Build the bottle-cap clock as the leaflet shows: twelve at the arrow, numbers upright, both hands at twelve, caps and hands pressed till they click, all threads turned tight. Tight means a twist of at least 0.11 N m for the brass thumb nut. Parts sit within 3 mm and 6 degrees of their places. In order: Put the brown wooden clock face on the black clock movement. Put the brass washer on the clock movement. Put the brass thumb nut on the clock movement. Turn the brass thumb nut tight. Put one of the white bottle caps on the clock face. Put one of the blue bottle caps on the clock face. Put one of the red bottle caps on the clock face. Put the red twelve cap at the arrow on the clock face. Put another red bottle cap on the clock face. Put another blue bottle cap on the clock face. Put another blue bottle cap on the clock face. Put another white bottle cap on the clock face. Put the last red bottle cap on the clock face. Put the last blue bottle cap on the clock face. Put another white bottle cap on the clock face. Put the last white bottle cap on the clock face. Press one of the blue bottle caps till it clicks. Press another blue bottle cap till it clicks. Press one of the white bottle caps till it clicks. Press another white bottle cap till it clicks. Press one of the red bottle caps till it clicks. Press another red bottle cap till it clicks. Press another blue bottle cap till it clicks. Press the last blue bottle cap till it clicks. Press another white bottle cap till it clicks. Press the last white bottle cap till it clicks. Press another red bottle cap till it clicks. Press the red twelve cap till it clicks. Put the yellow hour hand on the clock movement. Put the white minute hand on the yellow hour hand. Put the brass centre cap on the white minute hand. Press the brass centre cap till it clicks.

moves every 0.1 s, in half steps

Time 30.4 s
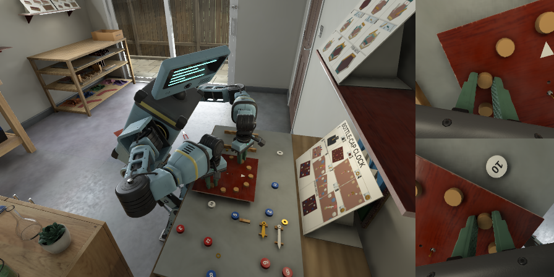C536 R501675407500600500410500457023e446623353 L537674445500600500430500428022e537623521

R498502498 L501502496
R500504500 L500504498
R500504500 L500504500
R500504500 L500504500
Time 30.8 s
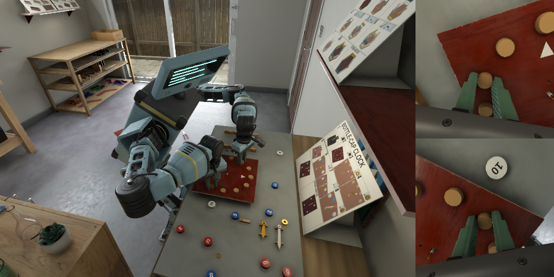C536 R501676407500600500410500457023e446623353 L537675444500600500430500428022e537623521

hold
hold
hold
R500506502 L500506500
R500514502 L500512500e500500500
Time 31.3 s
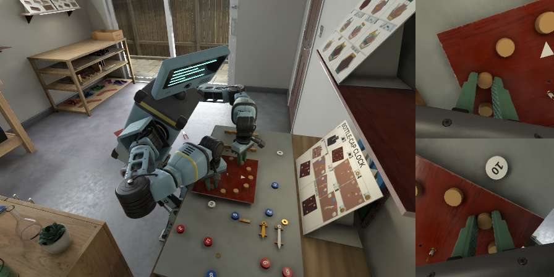C536 R501677407500600500410500457023e446623353 L537676444500600500430500428022e537624521

R500514500 L500514500
R500510500 L500510500
R498506500
hold
hold
